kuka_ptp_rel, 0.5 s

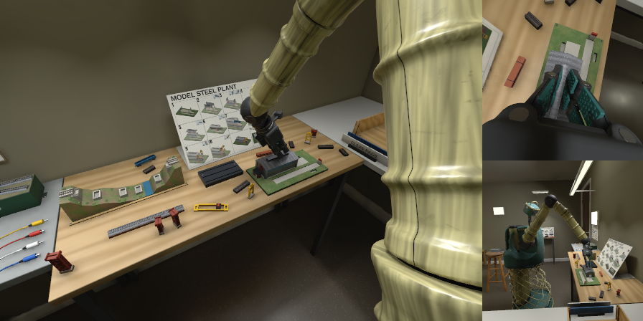R joints 146 13 0 110 114 48 127, 708 -430 94, 6 -54 -84, -99 -12 1, 13. Torso joints 531. Base. Head -22 38. Camera 130 -33 573, 73 -30 -61, -38 -93 0

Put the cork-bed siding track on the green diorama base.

PTP_REL {A1 -0.04, A2 -0.04, A3 0.03, A4 -0.01, A5 -0.02, A6 -0.07, A7 0.13}
GRIP(56.2)
